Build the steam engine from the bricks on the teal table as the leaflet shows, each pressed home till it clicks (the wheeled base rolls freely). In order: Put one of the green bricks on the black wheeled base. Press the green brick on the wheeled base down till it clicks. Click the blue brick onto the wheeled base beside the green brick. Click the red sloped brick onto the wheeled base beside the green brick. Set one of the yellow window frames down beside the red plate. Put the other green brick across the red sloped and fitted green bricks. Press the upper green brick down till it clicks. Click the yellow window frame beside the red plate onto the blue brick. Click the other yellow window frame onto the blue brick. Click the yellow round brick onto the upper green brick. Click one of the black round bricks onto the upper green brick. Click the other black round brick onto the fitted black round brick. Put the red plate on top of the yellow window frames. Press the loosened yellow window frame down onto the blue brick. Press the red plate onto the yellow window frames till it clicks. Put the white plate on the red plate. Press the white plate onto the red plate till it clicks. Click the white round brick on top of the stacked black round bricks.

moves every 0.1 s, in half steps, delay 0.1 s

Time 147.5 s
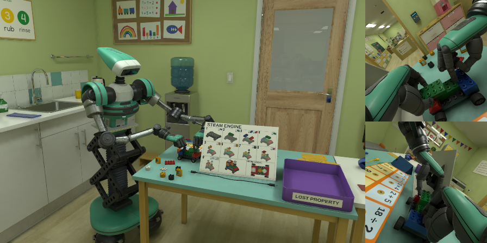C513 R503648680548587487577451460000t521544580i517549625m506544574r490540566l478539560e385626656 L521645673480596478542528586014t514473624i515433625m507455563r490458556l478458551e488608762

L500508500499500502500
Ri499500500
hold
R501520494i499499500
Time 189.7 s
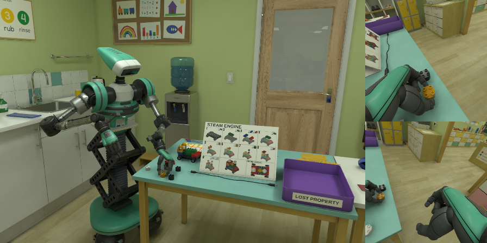C513 R419625601538591517540500408027t515518624i515576625m506544574r490540566l478539559e310600640 L474659610480589459410500544017t515476624i515430625m506456574r490460566l478461560e464615727

Lt502474492i503525492m500500497l501500497
Lt502476492m500500497r500500497
Lt502475492i504525492m500500497r500500497l501500497
Lm500500497r500500497
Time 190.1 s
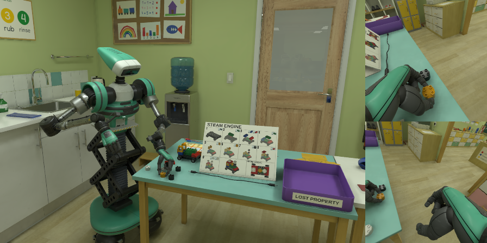C513 R419625601538591517540501408027t515518624i515576625m506544574r490540566l478539559e310600640 L474659610480589459410500544014t515473624i515433625m506456570r490460562l479461556e464615727

Lm500500497r500500497l500499498
Lt503474491m500500497r500499497l500500498
L501486503
L501464505i502524491m500500497r500499498l500499498
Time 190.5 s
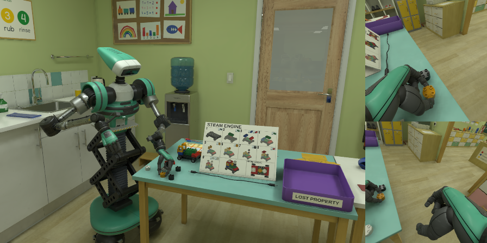C513 R419625601538591517540501408027t515518624i515576625m506544574r490540566l478539559e310600640 L474659610480589460410500544014t515473624i517433625m506456566r490460558l479461553e464615727

L513446521
L526438547
L539442572m500499498r499499499l500499499
L547450585e552504574
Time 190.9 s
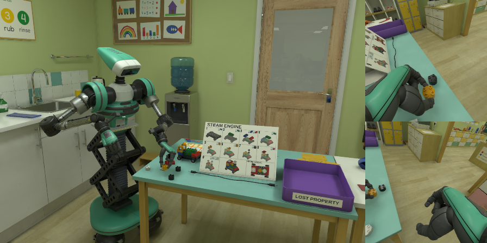C513 R419625601538591517540501408027t515518624i515576625m506544574r490540566l478539559e310600640 L479646619481589459410501544014t515473624i515433625m506456563r490459557l478459552e471615735

L552458590502500501500e550500580
L552464593r500498499e544498583
L551466595e537494587
L551470595e533490591
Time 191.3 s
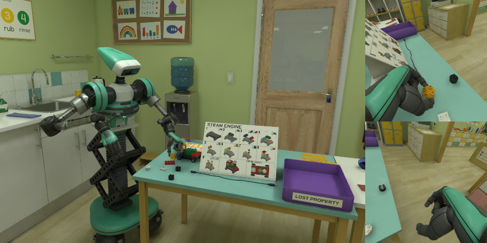C513 R419625601538591517540501408027t515518624i515576625m506544574r490540566l478539559e310600640 L490638638481589459410500543014t515473624i515433625m506455562r490457556l478459551e480615752

L553474596e528486591
L553476596e525480593
L553478596e521474595
L555482597e515468597
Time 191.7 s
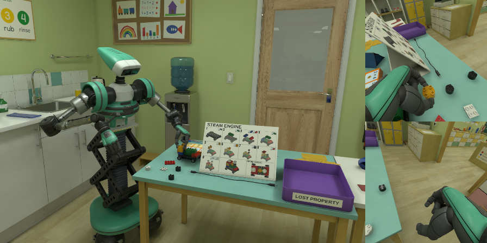C513 R419625601538591517540501408027t515518624i515576625m506544574r490540566l478539559e310600640 L499633655481589459410500544014t515473624i515433625m506455562r490457556l478459551e484613766

L552492593e509466596
L550500589e503464590
L539512569e498470571
L522526538
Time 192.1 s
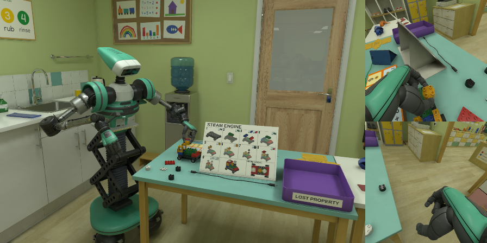C513 R419625601538591517540501408027t515518624i515576625m506544574r490540566l478539559e310600640 L510632674481589459410500543014t515473624i515433625m506455562r490457556l478459551e486606786

L508528514
L502516504502498501500
hold
L500500500
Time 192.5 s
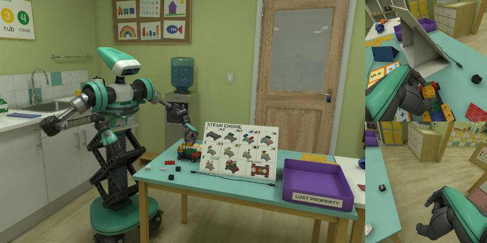C513 R419625601538591517540501408027t515518624i515576625m506544574r490540566l478539559e310600640 L512636677481589460410500543014t515473624i515433625m506455562r490457556l478459551e485604792

hold
L500502500
L498508499498500499500
L498512499
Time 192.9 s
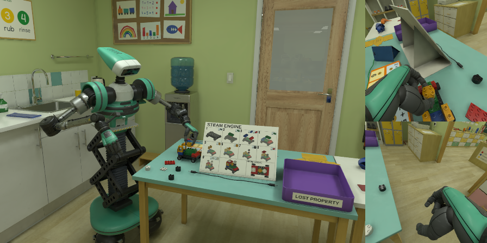C513 R419625601538591517540500408027t515518624i515576625m506544574r490540566l478539559e310600640 L512637677481589460410500543014t515473624i515433625m506455562r490457556l478459551e485604792

L498514499
L500512500
hold
hold
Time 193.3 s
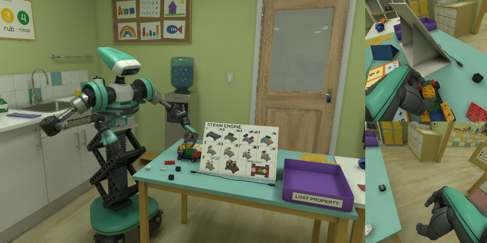C513 R419625601538591517540500408027t515518624i515576625m506544574r490540566l478539559e310600640 L512640677481589459410500543014t515473624i515433625m506455562r490457556l478459551e484605792

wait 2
L500502500499500502500
L500504500
L500506500
L500508500
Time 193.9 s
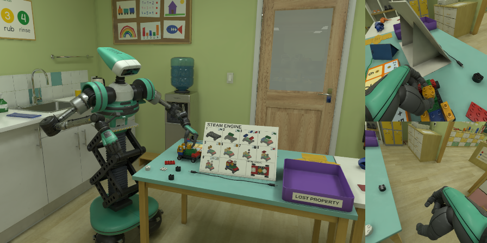C513 R419625601538591517540500408027t515518624i515576625m506544574r490540566l478539559e310600640 L512640677480589459410500543014t515473624i515433625m506455562r490457556l478459551e484605792

L499510502
L499514502
L499516502
L499520502
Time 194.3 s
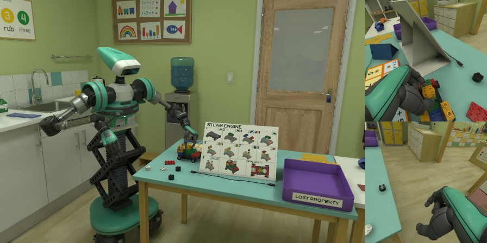C513 R419625601538591517540500408027t515518624i515576625m506544574r490540566l478539559e310600640 L512641677481589458410500543014t516473624i515433625m506455562r490457556l478459551e484606792

L499520502
L500500500500500500500
L500500500502500501500t501475491
hold
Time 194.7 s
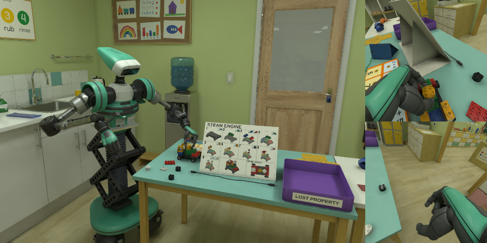C513 R419625601538591517540500408027t515518624i515576625m506544574r490540566l478539559e310600640 L512641677481589458410501543014t516473624i515433625m506455562r490457556l478459551e484606793

hold
hold
hold
hold
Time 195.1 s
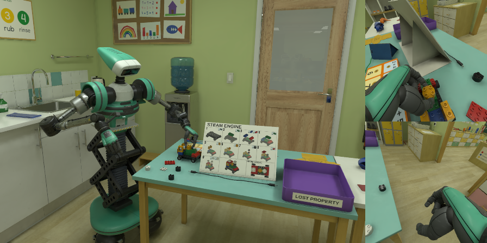C513 R419625601538591517540500408027t515518624i515576625m506544574r490540566l478539559e310600640 L512641677481589458410500543014t515473624i515433625m506455562r490457556l478459551e484606792

L500500500502498501500t501478493i504521493
Lt500491498i501509498
L500498500t500501500i499500500
Lt500501500i499499500
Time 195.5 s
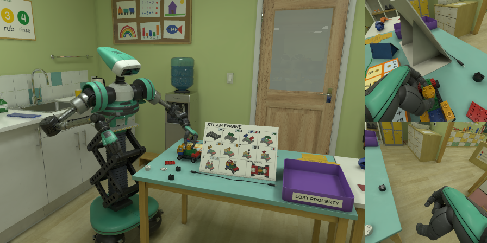C513 R419625601538591517540500408027t515518624i515576625m506544574r490540566l478539559e310600640 L512641677481589459409500542016t515475624i515432625m506455562r490457556l478459551e484606792

L500498500t500501500i500498500
L500494500t500501500i500498500
L500476500503502499500t500504500i500496500m500500501
L499458497504506498500t500509500i500492500m500501505r500501502l501502503
